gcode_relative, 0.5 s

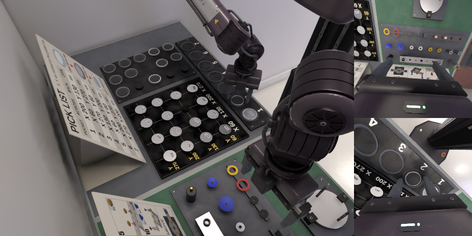R 176 -81 33, 0 0 -100, -71 71 0, 55. L 417 286 236, 0 0 -100, 0 100 0, 110. Base. Camera 658 396 742, -28 -55 -79, -88 47 -2

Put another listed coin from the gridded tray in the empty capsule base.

T1 G91 G1 X71.7 Y19.9 Z24.7 A0.1 B0.0 C-2.4 S52.2
